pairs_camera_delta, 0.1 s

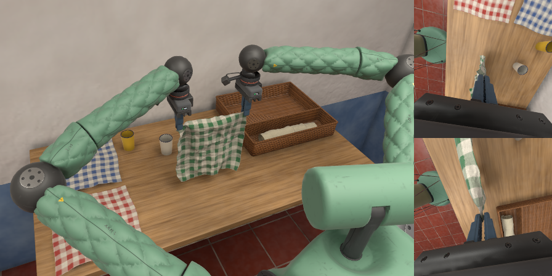R 140 -98 1246, -4 78 63, -39 -59 71, 7. L -95 -42 1163, -4 78 63, -39 -59 70, 2. Base. Camera 1019, 4 -78 -63

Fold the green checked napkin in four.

R: position x=+11 y=+14 z=-18 rotation rx=-0.2 ry=+0.0 rz=-0.1 grip=-2 | L: position x=+10 y=+14 z=-18 rotation rx=-0.2 ry=+0.1 rz=-0.1 grip=+1 | base forward=+0 left=+0 turn_left=+0.0
